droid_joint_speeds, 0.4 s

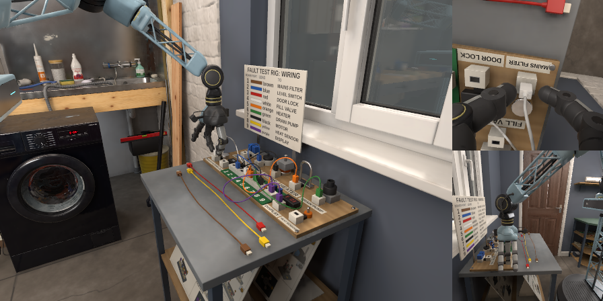R joints -48 71 -46 89 -117 -50 59, 753 231 62, 0 -1 -100, -14 99 -1, 26, tips 0 -26 176, 30 125 157, 0 24 178, -30 125 157. Torso joints 650. Base. Camera 354 -707 447, 40 84 -36, 90 -44 -2

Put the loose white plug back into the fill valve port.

[-0.13, -0.10, 0.04, 0.34, 0.47, 0.49, -0.31, 0.83, 0.000, 0.000, 0.000, 0.000, 0.000, 0.000, 0.000, 0.000, 0.000, 0.000, 0.000, 0.000, -0.001, 0.000, 0.000, 0.000]
